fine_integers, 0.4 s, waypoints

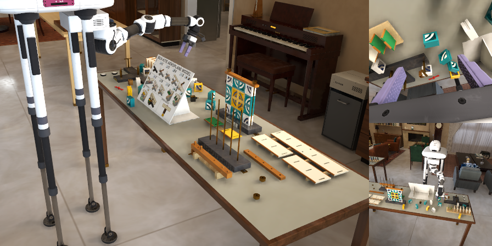R 827 186 224, -43 7 -90, -15 -99 0, 90. Base. Camera -388 -1987 883, 45 79 -43, 87 -49 2
82689,18597,22359,-30177,2300,6873,9000,0,0,0

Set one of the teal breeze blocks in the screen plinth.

82065,18715,20663,-30167,2295,6871,7300,-14,18,0
